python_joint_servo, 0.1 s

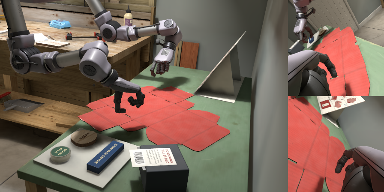R joints 8 3 101 28 -69 -51, 539 -223 71, 26 -6 -96, 67 72 14, 27, tips 16 17 108, 24 76 109, 5 43 74, -11 40 66, -27 38 60. L joints 27 6 78 48 -107 -87, 505 200 66, -1 -7 -100, 14 99 -7, 27, tips 16 -17 108, 23 -75 109, 5 -43 74, -11 -40 66, -27 -37 60. Torso joints 694. Base. Camera 862 -1063 515, -29 87 -39, 94 34 5
right.servo_j([0.136, 0.058, 1.767, 0.484, -1.198, -0.882])
right.gripper.move(0.027)
right.move_thumb(0.016, 0.017, 0.108)
right.move_index(0.024, 0.076, 0.109)
right.move_middle(0.005, 0.043, 0.074)
right.move_ring(-0.011, 0.040, 0.066)
right.move_little(-0.027, 0.038, 0.060)
left.servo_j([0.464, 0.104, 1.368, 0.841, -1.871, -1.518])
left.gripper.move(0.027)
left.move_thumb(0.016, -0.017, 0.108)
left.move_index(0.023, -0.075, 0.109)
left.move_middle(0.005, -0.043, 0.074)
left.move_ring(-0.011, -0.040, 0.066)
left.move_little(-0.027, -0.037, 0.060)
torso.move(0.694)
base.move(0.000, 0.000, 0.000)

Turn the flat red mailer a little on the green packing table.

right.servo_j([0.139, 0.053, 1.763, 0.481, -1.196, -0.884])
right.move_thumb(0.015, 0.017, 0.108)
right.move_index(0.023, 0.076, 0.109)
right.move_ring(-0.011, 0.039, 0.066)
left.servo_j([0.471, 0.105, 1.359, 0.840, -1.868, -1.522])
left.move_index(0.024, -0.075, 0.110)
base.move(-0.017, -0.008, 0.001)
